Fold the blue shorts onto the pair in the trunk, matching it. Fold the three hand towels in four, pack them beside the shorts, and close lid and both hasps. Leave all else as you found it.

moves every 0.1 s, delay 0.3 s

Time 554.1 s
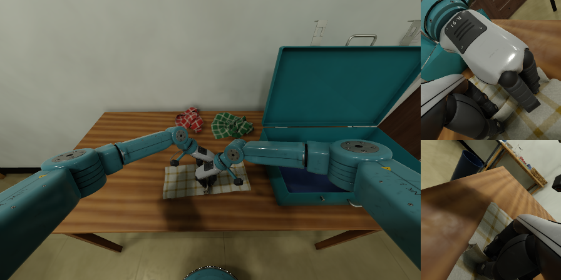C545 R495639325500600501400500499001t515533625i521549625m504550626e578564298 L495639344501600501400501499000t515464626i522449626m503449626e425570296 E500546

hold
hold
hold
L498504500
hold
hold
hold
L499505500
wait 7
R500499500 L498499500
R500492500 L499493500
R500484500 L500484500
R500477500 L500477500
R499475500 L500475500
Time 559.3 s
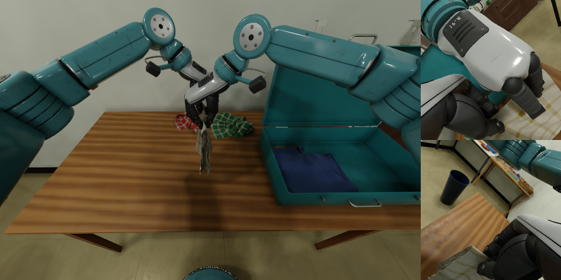C545 R494563331500600500400500499001t515533625i521549625m504550625e581525301 L496563349499600500400499499000t515464626i522449626m504449627e423532303 E500546

hold
hold
hold
hold
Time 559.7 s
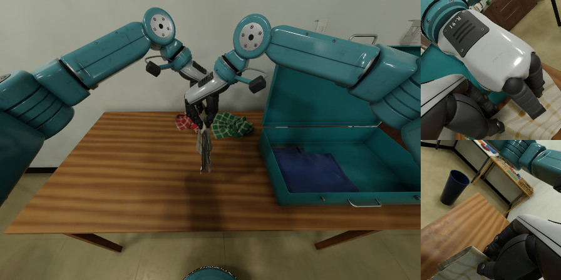C545 R494563331500600500400500499001t515533625i521549625m504550625e581525301 L496563349499600500400499499000t515464626i522449626m504449627e423532303 E500546

hold
B500499500
B500495500
B501488500
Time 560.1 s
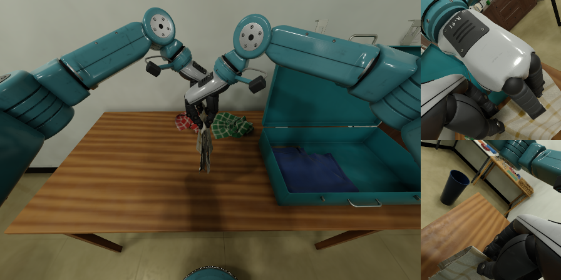C545 R494563331500600500400500499001t515533625i521549625m504550625e581525301 L496563349499600500400499499000t515464626i522449626m504449627e423532303 E500546

B501480501
B501474501
B501468501
B502462500
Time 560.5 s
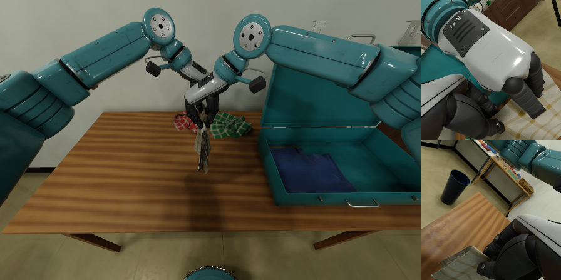C545 R494563331500600500400500499001t515533625i521549625m504550625e580525301 L496563349500600500400500499000t515464626i522449626m504449627e423532303 E500546

B502456501
B502451501
B502446501
B502442501
